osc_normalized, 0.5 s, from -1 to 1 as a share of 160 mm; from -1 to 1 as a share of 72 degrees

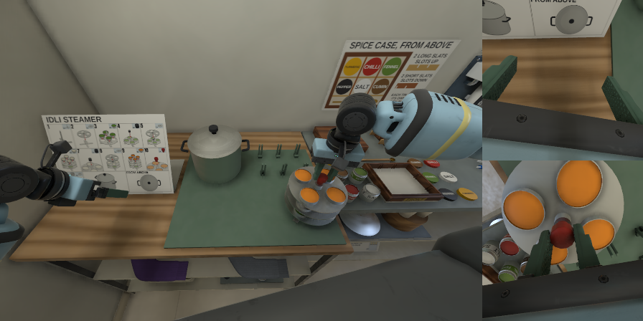R 437 -325 175, 1 0 -100, 39 92 0, 28. L 530 304 162, 46 -22 -86, -43 -90 0, 110. Base. Head -12 45. Camera 165 -17 571, 69 -15 -71, -21 -98 0

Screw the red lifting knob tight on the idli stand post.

[0.000, 0.001, -0.001, -0.001, 0.005, -0.832, 1.00, 0.000, 0.000, 0.000, 0.000, 0.000, 0.000, -1.00, 0.000, 0.000, 0.000, 0.000, 0.000]
